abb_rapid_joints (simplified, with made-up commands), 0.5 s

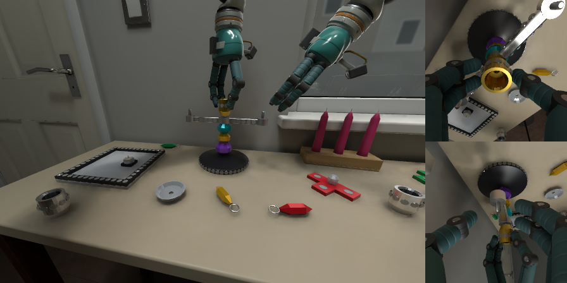R joints 100 65 -63 96 107 -63 -117, 564 -76 175, 11 56 -82, -98 20 0, 43, tips 0 -31 145, 12 29 147, -12 30 147. L joints 127 42 -91 75 -72 85 -86, 572 52 170, -1 2 -100, -81 -59 -1, 33, tips 0 26 145, 12 -25 146, -12 -25 146. Torso joints 396. Base. Head 10 20. Camera 189 16 202, 93 16 -34, 17 -98 0
T_ROB_R: MoveAbsJ [100.0,64.7,-63.1,96.2,107.0,-63.5,-117.5], v10, fine, tool0;
T_ROB_R: g_MoveTo 43.3;
T_ROB_R: Set_thumb [0.0,-31.0,145.4];
T_ROB_R: Set_index [11.5,29.2,147.0];
T_ROB_R: Set_middle [-11.5,29.6,146.8];
T_ROB_L: MoveAbsJ [126.6,42.1,-91.0,75.0,-72.0,84.8,-85.8], v10, fine, tool0;
T_ROB_L: g_MoveTo 33.3;
T_ROB_L: Set_thumb [0.0,25.7,145.3];
T_ROB_L: Set_index [11.5,-24.8,146.0];
T_ROB_L: Set_middle [-11.5,-24.5,146.4];
Set_torso [395.9];
Set_base [0.0,0.0,0.0];
Set_head [10.0,20.0];

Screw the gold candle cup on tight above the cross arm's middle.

T_ROB_R: MoveAbsJ [99.7,64.6,-63.1,96.0,107.0,-63.3,-117.7], v10, fine, tool0;
T_ROB_R: g_MoveTo 42.9;
T_ROB_R: Set_thumb [0.0,-30.6,146.1];
T_ROB_R: Set_index [11.5,28.7,146.9];
T_ROB_R: Set_middle [-11.5,29.7,146.7];
T_ROB_L: MoveAbsJ [129.2,42.1,-96.4,74.3,-67.0,81.6,-23.6], v50, fine, tool0;
T_ROB_L: g_MoveTo 34.7;
T_ROB_L: Set_thumb [0.0,26.7,145.3];
T_ROB_L: Set_index [11.5,-25.1,146.0];
T_ROB_L: Set_middle [-11.5,-24.8,146.3];
Set_torso [396.8];
